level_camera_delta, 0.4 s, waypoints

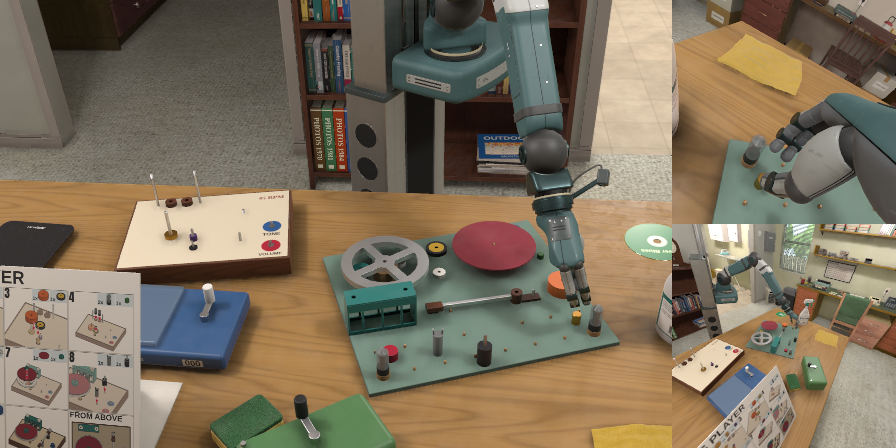R 347 846 991, 27 96 -6, -21 0 -98, 23, tips 15 28 125, 24 66 126, 7 66 125. Base. Camera 924, -4 57 82, 100 6 0

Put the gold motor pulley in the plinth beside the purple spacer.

R500547500500500500501t500500500i500500500m500500500 B500500500
